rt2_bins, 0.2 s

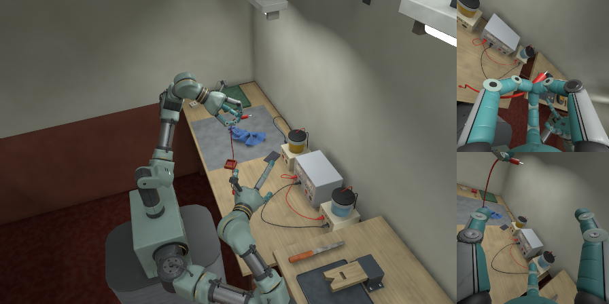R 394 -87 485, 61 79 -7, 79 -61 -1, 142, tips 0 -82 147, 71 41 147, -71 41 147. L 413 156 563, 73 -34 -59, 54 -24 81, 1, tips 0 7 130, 9 -3 134, -9 -4 133. Base. Camera 144 -797 1285, 16 73 -67, 96 -28 -8

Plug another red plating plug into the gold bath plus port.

0 128 127 128 128 128 128 0 128 128 128 128 128 128 128 128 128 129 130 93 129 130 141 255 128 128 128 128 128 128 128 128 128 128 128 128
